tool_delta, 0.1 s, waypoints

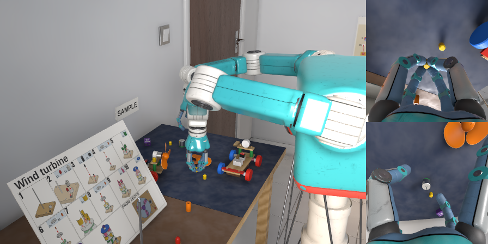R 27 589 1423, 1 100 -1, -99 1 -17, 61, tips 0 -43 123, 94 0 111, 0 32 123, -96 0 108. L 41 635 1167, -2 100 0, 69 1 72, 7, tips 0 10 123, 11 0 123, 0 -11 123, -10 0 123. Base. Camera 689, 0 37 93, 100 1 0

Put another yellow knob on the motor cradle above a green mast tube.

R458564519499499468469t500520500i502500498m500488500r500500500 L431470449499500499493t500492496i487500492m500514492r511500494 B499500500
